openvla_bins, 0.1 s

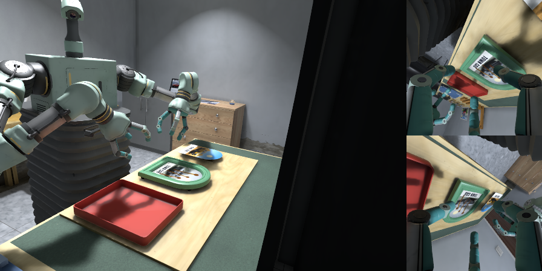R -234 27 808, 34 54 77, 31 -84 45, 80, tips 0 -48 147, 41 24 146, -41 24 146. L -134 -9 975, -31 94 -17, 67 34 66, 80, tips 0 48 147, 42 -24 146, -42 -24 146. Base. Camera 443, 8 -95 -30

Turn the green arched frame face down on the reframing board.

131 132 134 125 125 134 143 128 128 128 128 128 128 128 128 128 128 131 129 131 114 131 145 128 128 128 128 128 128 128 128 128 128 128 128
